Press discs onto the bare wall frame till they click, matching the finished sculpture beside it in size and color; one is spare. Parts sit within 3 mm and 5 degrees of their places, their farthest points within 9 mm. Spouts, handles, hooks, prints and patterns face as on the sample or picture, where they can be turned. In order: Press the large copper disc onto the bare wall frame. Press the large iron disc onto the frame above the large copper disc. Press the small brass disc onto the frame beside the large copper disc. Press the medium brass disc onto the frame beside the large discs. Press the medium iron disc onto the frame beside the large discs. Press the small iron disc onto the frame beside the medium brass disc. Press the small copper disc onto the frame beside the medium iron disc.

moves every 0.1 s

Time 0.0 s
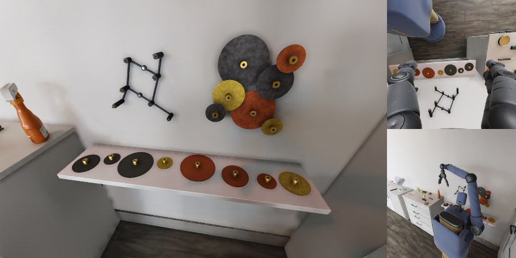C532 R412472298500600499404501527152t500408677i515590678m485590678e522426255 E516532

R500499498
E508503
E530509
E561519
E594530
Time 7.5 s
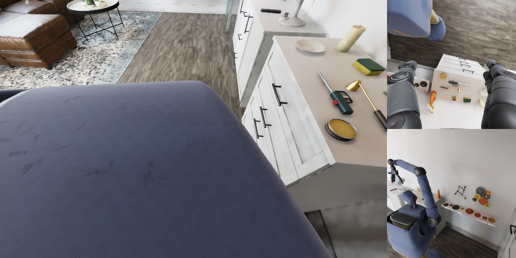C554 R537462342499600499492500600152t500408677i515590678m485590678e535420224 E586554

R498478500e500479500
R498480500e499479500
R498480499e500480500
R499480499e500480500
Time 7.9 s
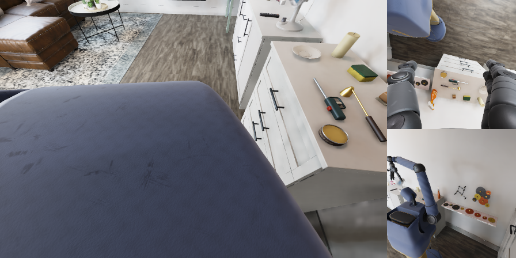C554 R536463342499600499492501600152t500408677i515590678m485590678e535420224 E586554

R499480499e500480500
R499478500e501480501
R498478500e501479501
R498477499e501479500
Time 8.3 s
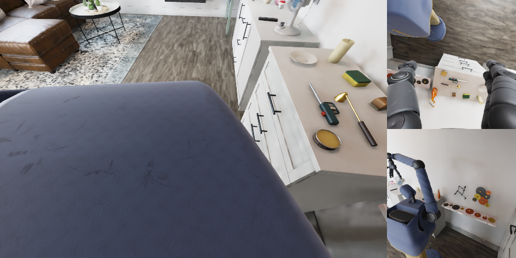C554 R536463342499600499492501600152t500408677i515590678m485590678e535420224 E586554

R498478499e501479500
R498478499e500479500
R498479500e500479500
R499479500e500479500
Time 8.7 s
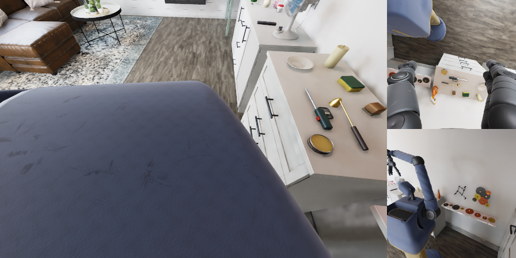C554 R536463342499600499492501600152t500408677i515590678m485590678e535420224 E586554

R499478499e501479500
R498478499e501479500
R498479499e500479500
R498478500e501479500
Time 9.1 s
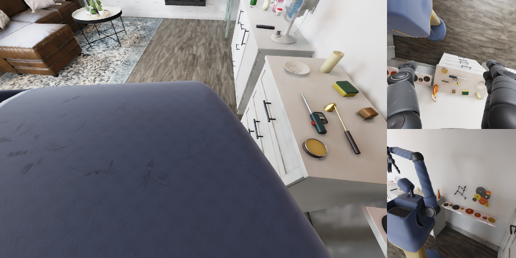C554 R536463342499600499492501600152t500408677i515590678m485590678e535420224 E586554

R498478500e500479500
R499478499e501479500
R499478499e501479500
R498479499e500479500
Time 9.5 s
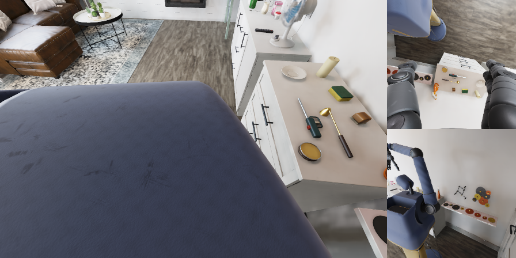C554 R537463342499600499492500600152t500408677i515590678m485590678e535420223 E586554

R498479499e500479500
R498477500e501479500
R498478500e501479500
R498479499e501479500
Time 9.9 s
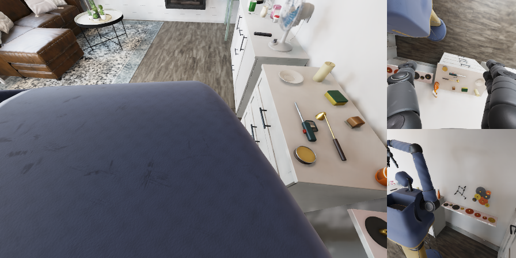C554 R536463342499600499492501600152t500408677i515590678m485590678e535420224 E586554

R499478499e500479500
R499478499e501479500
R498478499e501479501
R498477500e501478500
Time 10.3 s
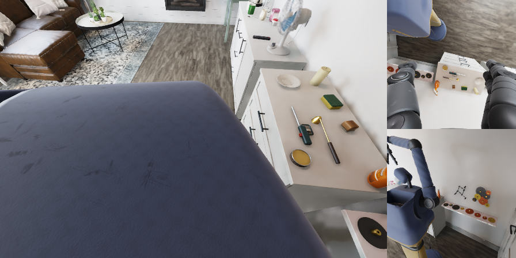C554 R536463342499600499492500600152t500408677i515590678m485590678e535420224 E586554

R498478500e499478500
R498482499e497478500
R498486499e496480500
R498489499e498486500
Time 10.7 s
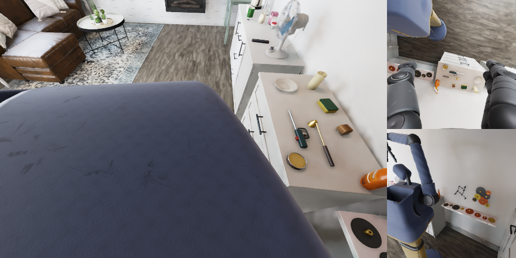C554 R536465342499600499493501600152t500408677i515590678m485590678e534420223 E586554

R498492499e501493500
hold
hold
hold
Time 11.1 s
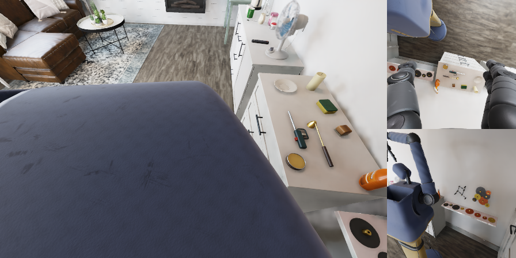C554 R537465342499600499492501600152t500408677i515590678m485590678e534419223 E586554

hold
hold
E496499
E481497
E458494
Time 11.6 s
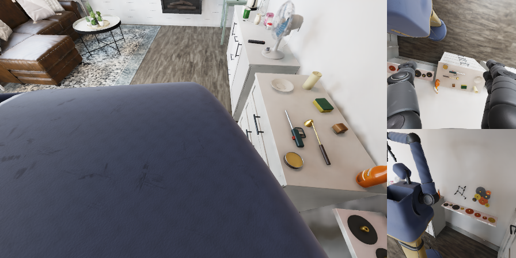C554 R532465343499600499489500599152t500408677i515590678m485590678e534419225 E584554

E430490
E402486
E376482
E355479
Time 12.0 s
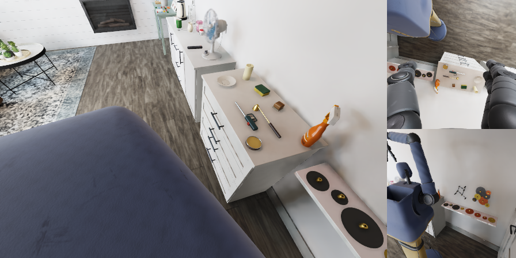C550 R485466345499600499449500586152t500408677i515590678m485590678e535420237 E560551

R498499499 E340477
E330476
E326475
E328475
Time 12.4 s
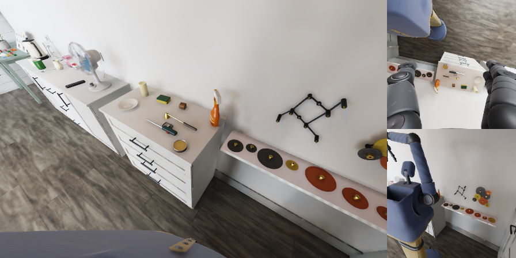C544 R415468304500600499405501531152t500408677i515590678m485590678e523422257 E518545

E337476
E352479
E372482
E396485
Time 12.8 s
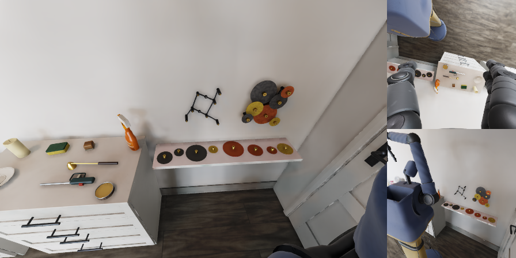C539 R388469238501600499405500469152t500408677i515590678m485590678e504424263 E482540

E424489
E454493
hold
hold
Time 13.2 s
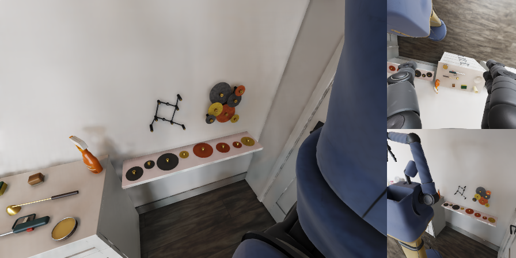C537 R389470214501600499413500450152t500408677i515590678m485590678e497424263 E471538

hold
hold
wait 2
R502501505497500498500t500503500i500497500m500497500
R503504511493501495500t500512500i500489500m500489500
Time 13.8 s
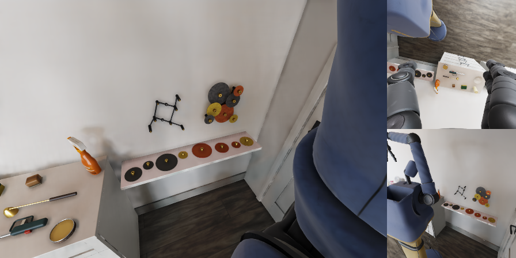C537 R389470215502600498413501450152t500409677i515590678m485590678e496425265 E470538

R503507520489501492500i500488500m500488500e487509553
R503510526486501490500t500510499i500489499m500489499e483515565
R505511528484501489500t500508499i500490499m500490499e479522573
R506511527484500489500t500507500i500489500m500489500e479528573
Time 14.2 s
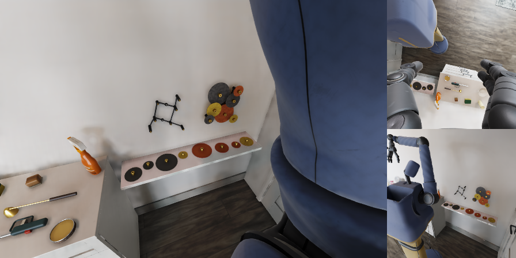C537 R391474224515597479413503451130t500422677i515575678m485575678e490431290 E470538

R507510524485499489500t500506500i500488500m500488500
R508510522485499490500t500506500i500488500m500488500
R507510522485499490500t500507500i500488500m500488500
R507511524484498490500t500508500i500488500m500488500
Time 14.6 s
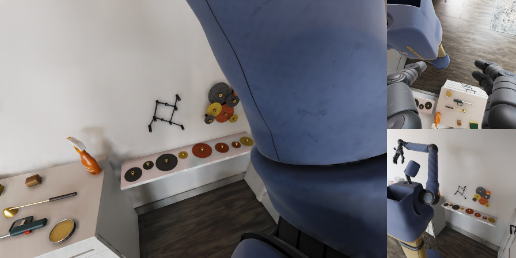C538 R394479234529586459414505449107t500431677i515561678m485561678e482445318 E470538

R506512526484497491500t500508500i500488500m500488500
R506512527484497491500t500509500i500488498m500488498
R507511526484497492500t500509500i500488493m500488493
R508512525484497492500t500510500i500488487m500488487
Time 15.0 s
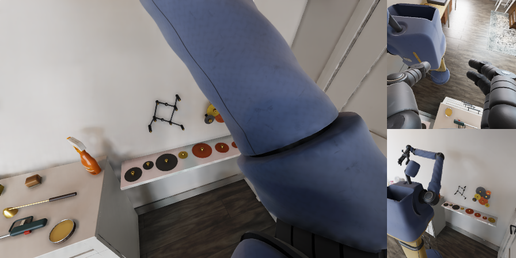C538 R397483245541570442417503445082t500441677i515546676m485546676e475468342 E470538

R508512525484497493500t500510500i500487484m500487484
R508513525484497493500t500510498i500489488m500489488
R508514525483497494500t500512491i500490494m500490494
R507514525483497494500t500512486i500497499m500497499
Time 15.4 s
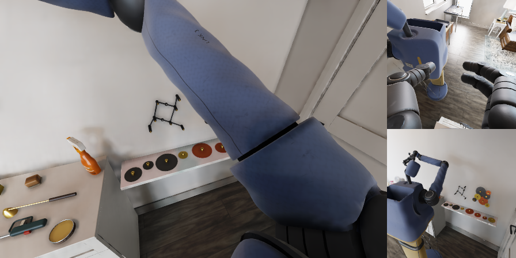C538 R401489256549550429419497441055t500454674i515531660m485531660e471495361 E470538

R507514526483497494500t500512484i500495500m500495500e493579532
R507515526483497495500t500511489e495580528
R508516526482498495500t500508495e498583524
R508516525482498496500t500507499
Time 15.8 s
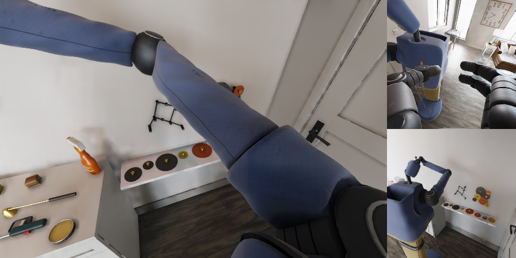C538 R404494267555527421421487441036t500468658i515527660m485527660e470526373 E470538

R508517525482498496500t500495504i500498499m500498499
R508518525481498496500t500501500i500495498m500495498
R508520526481499496500t500503499i500500501m500500501
R508520527481499496500i500501501m500501501
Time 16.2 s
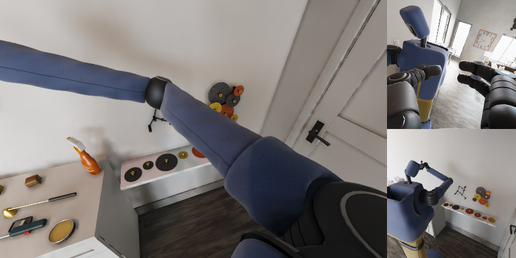C538 R408502279557502418420476444032t500469659i515523659m485523659e472559377 E470538

R509519527480500497500t500503499
R509521526480500497500
R510522526480500496500
R510523526480501496500
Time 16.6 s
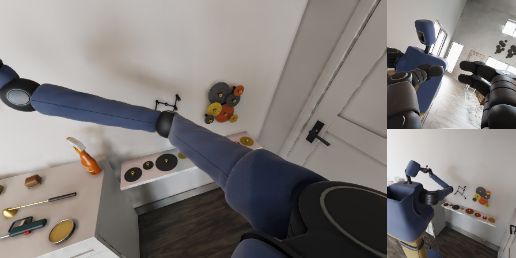C538 R412510292555476420419464454030t500472658i515525660m485525660e477593374 E470538

R510522526479501496500
R511524527478501496500e510580464
R512527529478502496500e511575461
R513528530477502496500e514568462
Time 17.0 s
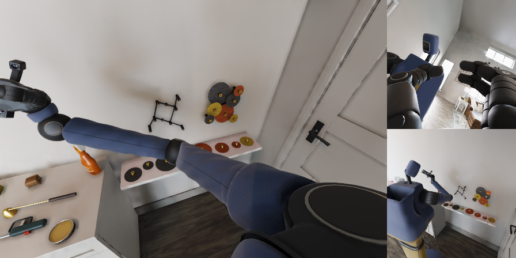C538 R417520305550449430415457470031t500472658i515526660m485526660e484624364 E470538

R515530531476502495500e517565460
R517532533475501494500e522564458
R518534534474501494500e526565452
R519536534473501494500e527564447
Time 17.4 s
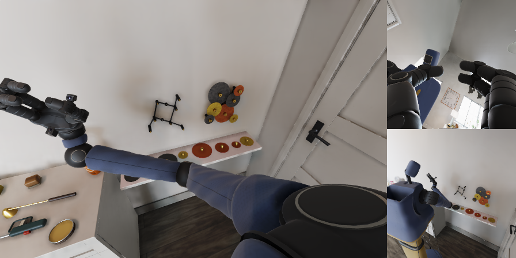C538 R424533320542424451410457489031t500472658i515526660m485526660e496648351 E470538

R520538535473500494500
R521539535473499494500
R522540536473498494500
R523543539472497494500
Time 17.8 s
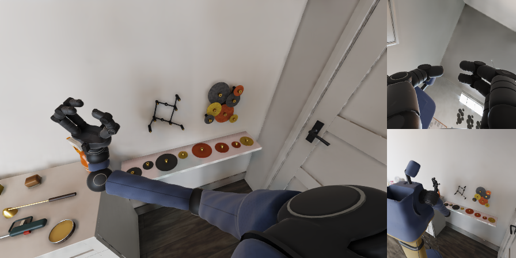C538 R433549337534407485406465504031t500472658i515526660m485526660e511671329 E470538

R525545541472497494500
R527548544470496494500
R530552548469495495500e534529443
R532557551467494497500e533524444
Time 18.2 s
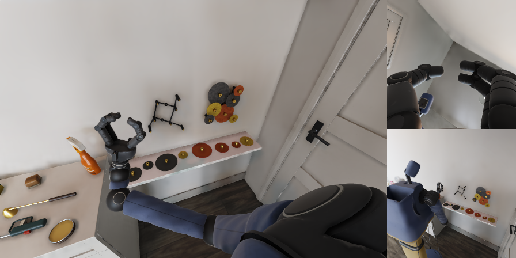C538 R444570358524406526403478511031t500472658i515526660m485526660e527686306 E470538

R534560554465494498500
R534563556465493498500
R535565557465493499500
R536565557465494500500
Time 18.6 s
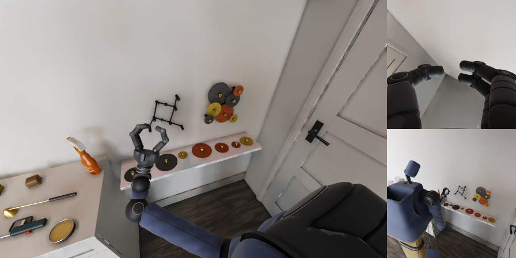C538 R458597384516429568401488511031t500472658i515526660m485526660e541693287 E470538

R536565556465494500500e527505478
R536564555465493499500e528502489
R535562555465493499500e528500497
R535559552465493498500e526498504
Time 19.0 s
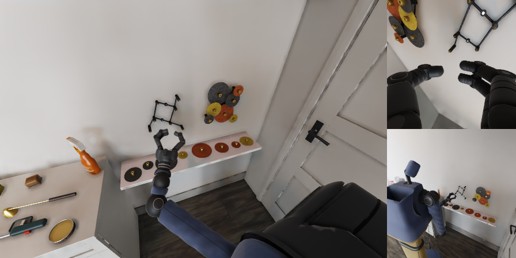C538 R473626409508469595400494506031t500472658i515526660m485526660e554694280 E470538

R533555548465493496500e525497512
R531553545466492495500e521496516
R529551543465492494500e499500504
R529551541465491493500e476502497
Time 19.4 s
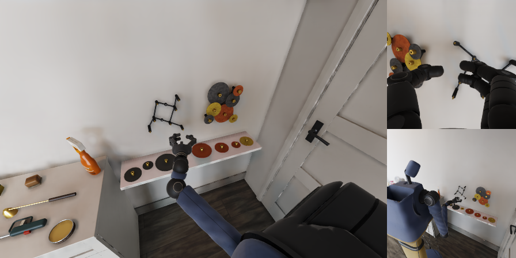C538 R487652429497516599400503497031t500472658i515526660m485526660e561693283 E470538

R529550537465491492500e482499514
R530548536465491492500e495494537
R534547538464491493500e485491546
R538548539462492493500e463489550
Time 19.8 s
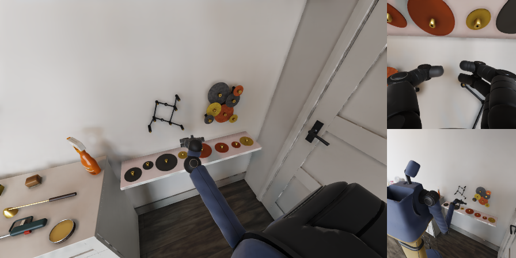C538 R500675445491562578402509481031t500472658i515526660m485526660e555692293 E470538

R537547536461492494500e454483560
R532542531463493495500e463476568
R527535526468495497500e482472568
R524526521474497498500e493473559
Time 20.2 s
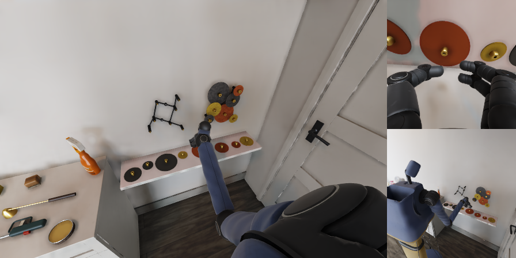C538 R515695458491593536405504468031t500472658i515526660m485526660e541683317 E470538

R516518513480498499500
R510511507487499499500
R505505503493499500500
hold
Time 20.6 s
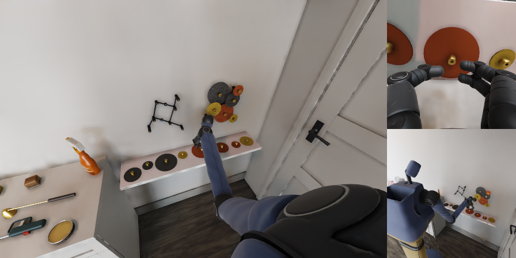C538 R520702462491599515406497466031t500472658i515526660m485526660e539677329 E470538

hold
hold
hold
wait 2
R499497498
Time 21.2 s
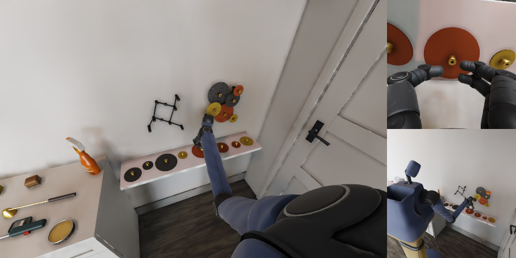C538 R520702462491599515406497466031t500472658i515526660m485526660e539677330 E470538

hold
R499497498
hold
hold
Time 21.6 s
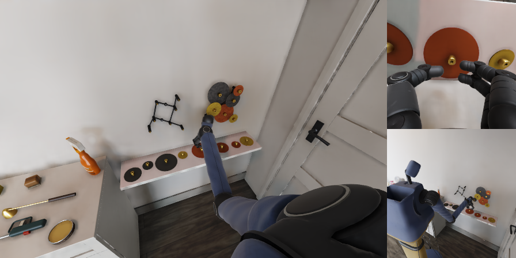C538 R520702462491599515406497466031t500472658i515526660m485526660e540677330 E470538

R499503500499500499500
R498509502498500499500
R498517502497500499500
R498521502496500498500
